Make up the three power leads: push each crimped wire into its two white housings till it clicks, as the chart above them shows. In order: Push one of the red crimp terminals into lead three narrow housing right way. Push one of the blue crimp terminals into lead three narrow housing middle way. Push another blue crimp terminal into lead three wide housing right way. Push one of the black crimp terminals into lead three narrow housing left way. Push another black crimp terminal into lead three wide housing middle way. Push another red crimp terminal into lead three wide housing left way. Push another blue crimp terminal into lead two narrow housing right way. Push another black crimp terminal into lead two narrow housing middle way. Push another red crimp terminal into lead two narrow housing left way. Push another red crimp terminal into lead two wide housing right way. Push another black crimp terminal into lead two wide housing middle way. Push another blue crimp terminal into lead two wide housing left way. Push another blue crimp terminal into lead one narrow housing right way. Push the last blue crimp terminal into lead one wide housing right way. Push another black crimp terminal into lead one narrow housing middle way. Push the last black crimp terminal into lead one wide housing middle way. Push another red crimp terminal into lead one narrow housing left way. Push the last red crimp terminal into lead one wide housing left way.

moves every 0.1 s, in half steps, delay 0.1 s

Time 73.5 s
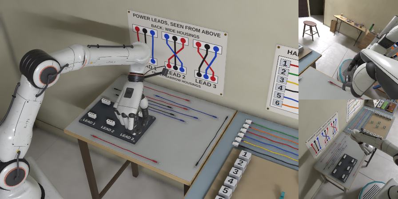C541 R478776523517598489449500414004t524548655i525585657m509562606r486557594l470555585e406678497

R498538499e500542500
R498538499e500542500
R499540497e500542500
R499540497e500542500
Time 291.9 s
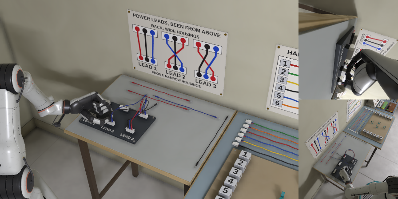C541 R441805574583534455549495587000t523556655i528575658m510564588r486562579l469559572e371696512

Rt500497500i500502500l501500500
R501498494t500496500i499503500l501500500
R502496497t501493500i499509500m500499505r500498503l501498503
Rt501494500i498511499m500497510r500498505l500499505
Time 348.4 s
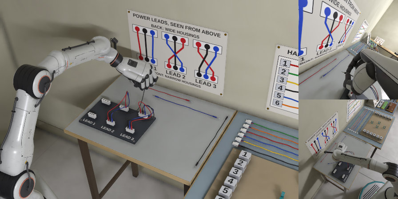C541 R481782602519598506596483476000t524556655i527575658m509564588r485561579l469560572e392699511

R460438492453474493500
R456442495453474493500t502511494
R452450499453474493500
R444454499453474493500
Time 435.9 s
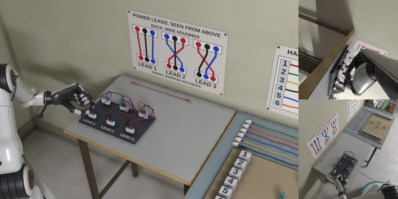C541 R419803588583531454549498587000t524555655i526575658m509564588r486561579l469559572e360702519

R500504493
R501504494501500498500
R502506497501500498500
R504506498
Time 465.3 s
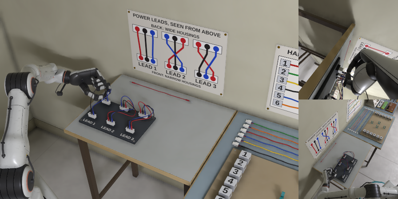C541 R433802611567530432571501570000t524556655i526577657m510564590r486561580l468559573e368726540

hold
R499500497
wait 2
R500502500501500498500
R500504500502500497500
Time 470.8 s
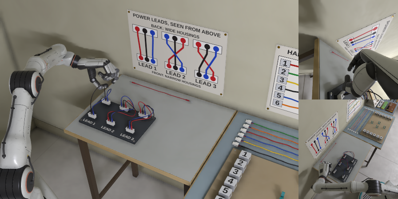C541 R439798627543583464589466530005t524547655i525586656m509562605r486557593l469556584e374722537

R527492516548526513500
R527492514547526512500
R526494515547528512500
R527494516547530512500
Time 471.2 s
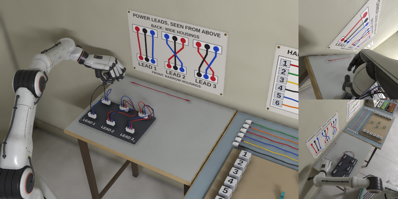C541 R445798633530595489595470499005t524547655i525586656m509562605r486557593l469556584e379720536

R531494518547532512500
R533494520544532512500
R535494523544532512500
R538494525542530511500
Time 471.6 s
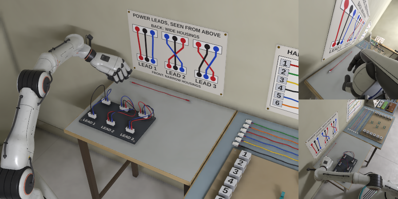C541 R451798639522596516593484467005t524547655i525586656m509562605r486557593l469556584e383721535

R543492530534524506500
R543492530521514501500
R526496518510506499500
hold
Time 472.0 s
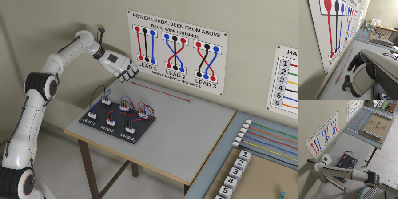C541 R460796647522591536586499449005t524547655i525586656m509562605r486557593l469556584e388727538

R499494497
hold
hold
hold
hold
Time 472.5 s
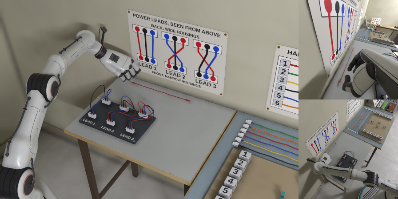C541 R461796648522590537586500448005t524547655i525586656m509562605r486557593l469556584e389728538

R512526519503500499500
R524554538503498499500
R526574539
R520566533503498499500
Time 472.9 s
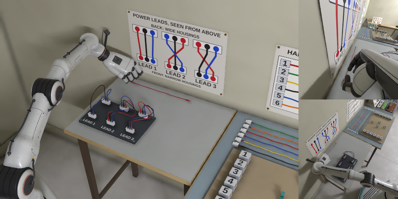C541 R464804653522590537586500449005t524547655i525586656m509562605r486557593l469556584e390736542

R512554519
R505542508
R502524501
R500512500
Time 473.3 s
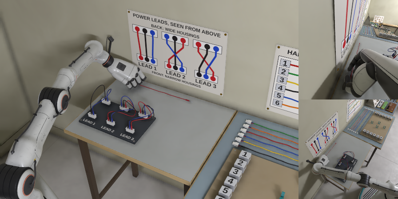C541 R466816657522590538586500449005t524547655i525586656m509562605r486557593l469556584e392751546

R499504497
R498502496
R494498487
R488496477
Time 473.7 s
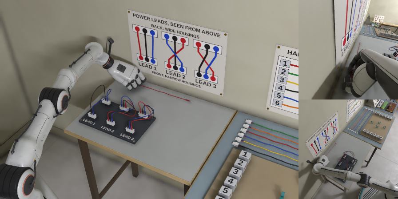C541 R466817657522590538586500449005t524547655i525586656m509562605r486557593l469556584e392751547

R482496471
R482498471
R484498472
R485498470t500501499
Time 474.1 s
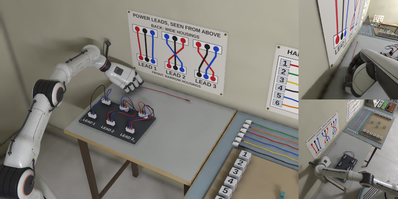C541 R463817652522589539586500450005t524547655i525586656m509562605r486557593l469556584e391738543

R485496470
R488496474
R491498483
hold
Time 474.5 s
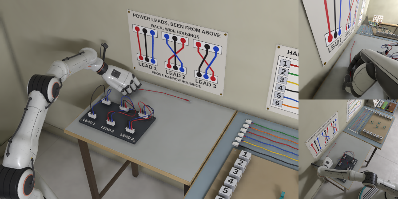C541 R460817646522589539586500450004t524548654i525586656m509562605r486557593l469556584e389730539

hold
hold
hold
hold
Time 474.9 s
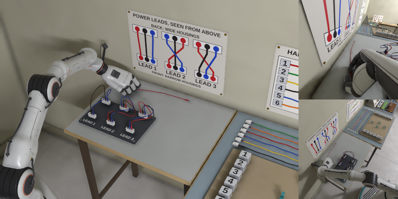C541 R460817646522590538586500450004t524548654i525586656m509562605r486557593l469556584e389729539

hold
hold
R502490501
R503482502
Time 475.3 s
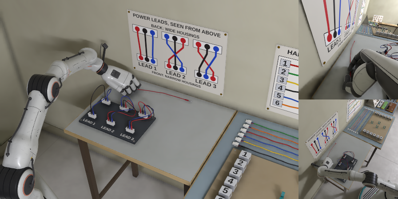C541 R460817646522590538586500450004t524548654i525586656m509562605r486557593l469556584e389730539

R502468501
R501456498500494500500
R502446497497474498500
R506446494493456496500
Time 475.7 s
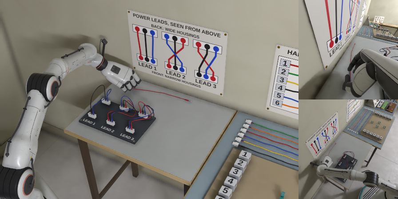C541 R460810647521590539588500453004t524548654i525586656m509562605r486557593l469556584e389727538

R506448494492446498500
R503454495492442498500
R505458496492442498500
R504462498492444498500
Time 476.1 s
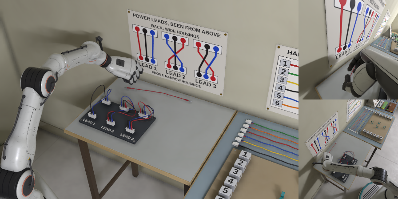C541 R461800646507592538600495493004t524548654i525586656m509562605r486557593l469556584e390714528

R505462496495446497500
R505466496495448497500
R507468497494452499500
R507472497496458500500
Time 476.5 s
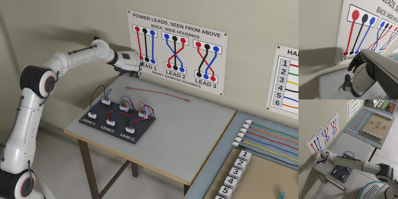C541 R461793646495594532594494533004t524548654i525586656m509562605r486557593l469556584e393707520

R507472497496462500500
R507474497497462498500
R507476497497460498500
R509476493496460500500
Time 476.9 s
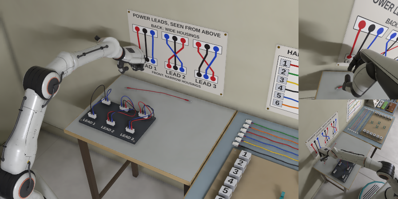C541 R462788645488596525580494559004t524548654i525586656m509562605r486557593l469556584e397706517

R514478492496460500500
R518480490496458500500
R523490488496452500500
R527508486495448501500
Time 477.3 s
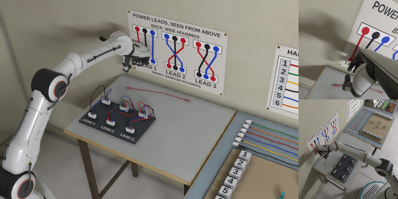C541 R465784643483597516558497582004t524548654i525586656m509562605r486557593l469556584e403709517

R525532485495452501500
R519548488497468501500
R511546493499482502500
R505522496
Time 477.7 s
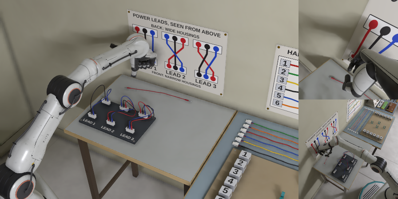C541 R470792641481598506531500595004t524548654i525586656m509562605r486557593l469556584e413721521

hold
hold
hold
hold
hold
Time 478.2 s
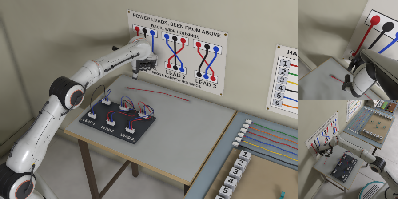C541 R470794641480598506530500596004t524548654i525586656m509562605r486557593l469556584e415723522

hold
R486522501503498507500
R469548505505498515500
R463566508506498522500
R463566508509498524500
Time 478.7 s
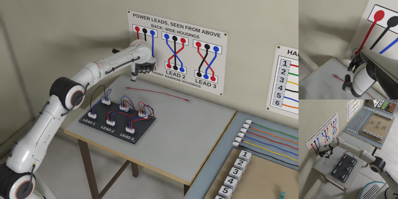C541 R467799641475596507529500596004t524548654i525586656m509562605r486557593l469556584e415724523

R471560506507500516500
R479554504504500509500
R487542502502500504500
R497532498
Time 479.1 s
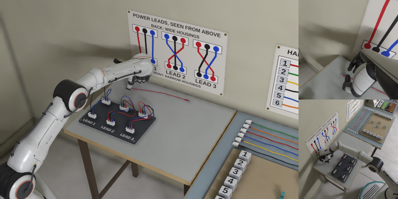C541 R459812644463592510527500596004t524548654i525586656m509562605r486557593l469556584e417729525

R499518497
R499508497
R499502497
R499500497
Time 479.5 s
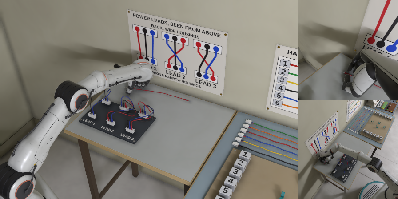C541 R459818644462592511528500596004t524548654i525586656m509562605r486557593l469556584e417730525

hold
Rt500499501
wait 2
Rt500504501i500495501
Ri500495500
Rt500504500i500495500
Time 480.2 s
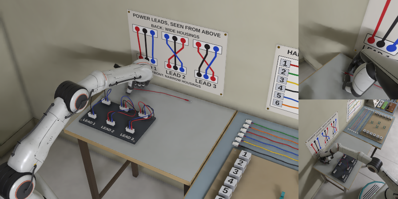C541 R459818644463592511528500596001t525550655i525584657m509562605r486557593l469556584e417730525

Rt500503500i501495500
Ri501495500
Rt500503500i501495500
Rt499503500i500495500
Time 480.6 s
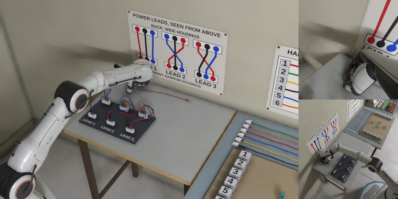C541 R459818644463592511528500596000t525553655i526578657m509562605r486557593l469556584e417730525

Rt499504500
Rt499499500i500499500
Rt500502499i501497498m500500499r500500499l501500500
Rt500505497i501494496m500500496r500500496l501500497
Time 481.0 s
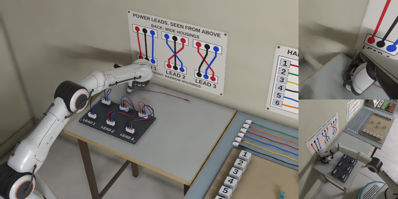C541 R459818644463592511528500596000t525555655i526575657m509562605r486557593l469556584e417730525

Rt501508496i502492495m500499495l501501496
Rm500500495r500500496
R499490497m500500495r500500496l501501497
R498476499t501509496i501491495m500500496r500500496l501501497
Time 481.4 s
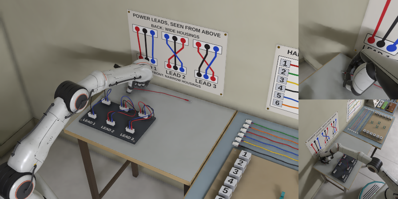C541 R459818644463592511528500596000t525555654i528575657m509562600r486557589l470557580e417730525

R494458499t500506497i500494496m500500496r500501496l500501497
R486444501t500503498i500496498m500500496r499501496l500501497
R475430503499500497500t500504498m500500496r499501496l500501497
R458418508497500493500t501505497i501495497m500500496r499501496l500501497
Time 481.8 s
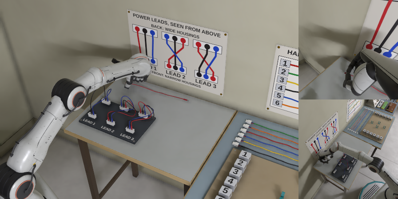C541 R457809644463592511528500596000t525555654i527575657m509562594r486558584l470558576e415727524

R442408512494500487500t501506497i501494497m500501497l500501497
R426402514488502477500t501507497i501493496m500501497r500502498
R418402516486504466500t501508496i501492495m500502498
R415406517482504459500t501509496i501491495r500502499
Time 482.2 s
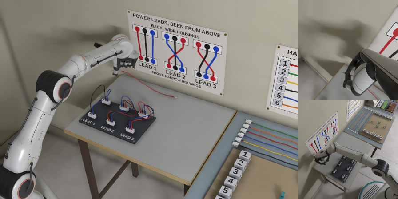C541 R444789647475597506530501595000t525555654i527575657m509563590r486560580l469559573e405715522

R416406520480504455500
R421412518480504455500
R425418516480504455500
R422426502479504453500
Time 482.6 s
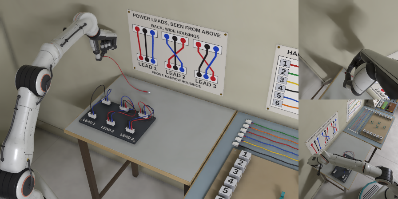C541 R428771650506600494534504594000t525555654i526575657m509564589r486561580l469559572e389707522

R418432486477504449500
R428456464477506449500
R455500443478506454500
R480534425479504457500
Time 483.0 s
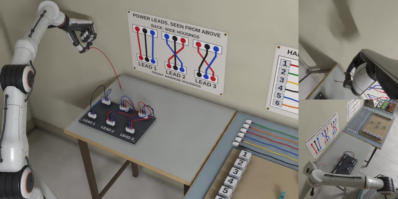C541 R415759645540589479540504592000t525555654i526575657m509564589r486561580l469560572e374706524

R491556413478506454500
R496570405476506451500
R502582399474506450500
R505582398476508451500
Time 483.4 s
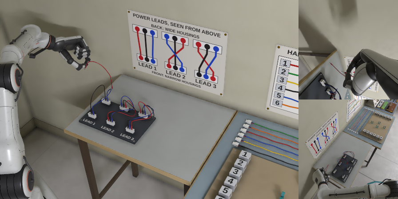C541 R415771625566567466544502590000t525555654i526575657m509564589r486561580l469560572e366699516

R506582401479508457500
R506582401480506463500
R505574410486504473500
R504564423490504485500
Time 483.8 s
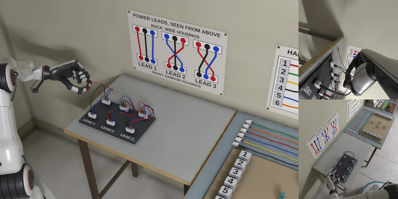C541 R416787604581540457547499588000t525555654i526575657m509564589r486561580l469560572e362699515

R504552435
R503540448
R502522469
R501510487
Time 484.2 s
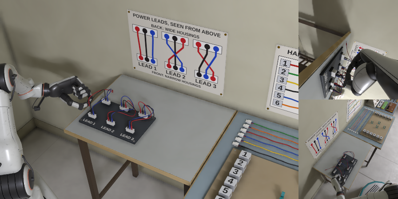C541 R417797591582535455548500588000t525555654i526575657m509564589r486561580l469560572e361699515

R500502496i501492496
Rt501506497i501495497r500501499
Rt501504498i501497498
hold
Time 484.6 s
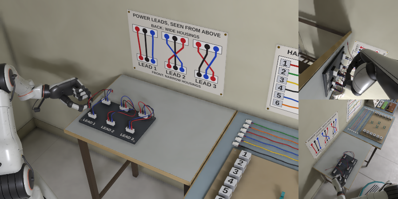C541 R417797591582535454549500587000t525555654i526575657m509564589r486561579l469560572e361699515

hold
hold
hold
R499500497498500496500
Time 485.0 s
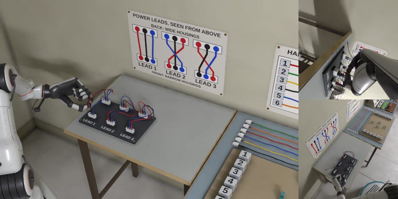C541 R417797591582535454549500587000t525555654i527575657m509564589r486561579l469559572e361699515

R499504495495500490500
R498508492495500490500
R499508490
R501508491
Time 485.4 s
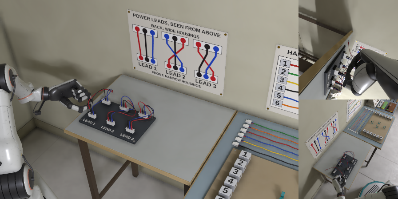C541 R417798590583529453549500587000t525555654i527575657m509564589r486561579l469559572e360701518

R500506496
R501504498
R501504498
hold
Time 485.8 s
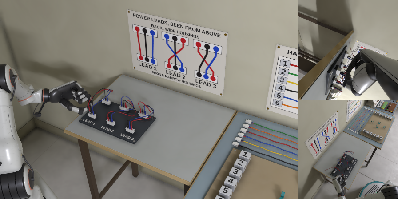C541 R417800589583529453549500587000t525555654i527575657m509564589r486561579l469559572e360702518

R499502497
R499504497
R501504498
R501502498
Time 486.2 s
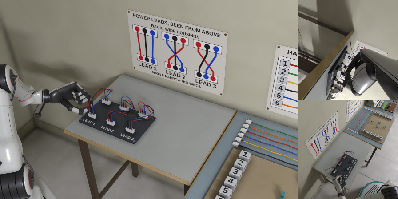C541 R417801589583529453549500587000t525555654i527575657m509564589r486561579l469559572e359702519

R501502498
R500504500
hold
R499502497t501505497i500496498
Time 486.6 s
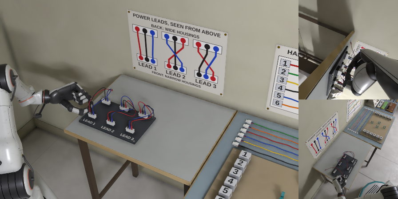C541 R417802589583529453549500587000t525555654i527575657m509564589r486561579l469559572e359702519

Rt501506497i500495498
R501498498t502507496i501494497
Rt502508496i501493497
hold
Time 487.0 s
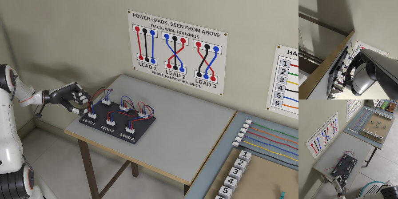C541 R417802589583529453549500587000t524555654i526575657m509564589r486561579l469559572e359703520

hold
hold
hold
Ri501493496
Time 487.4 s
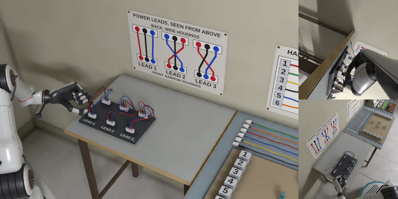C541 R417802589583529453549500587000t524555654i526575657m509564589r486561579l469559572e359703520

Rt502510495i502492495
R501500498i502491495
R501502498
Rt503513493i502489493
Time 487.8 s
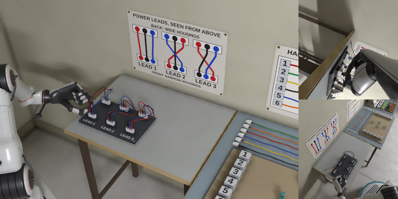C541 R417802589583529453549500587000t525555654i527575657m509564589r486561579l469559572e359703520

R499500497t503515492i502487492
R499500497t503517490i503485490
Rt504519489i504483489
Rt504522487i504481487
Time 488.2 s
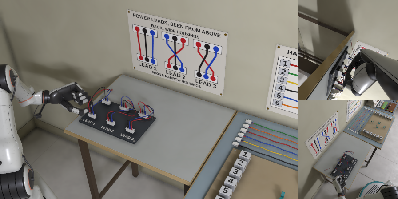C541 R417802589583529453549500587000t524555654i526575657m509564589r486561579l469559572e359703520

Ri504480487
hold
hold
R501502498503500499500
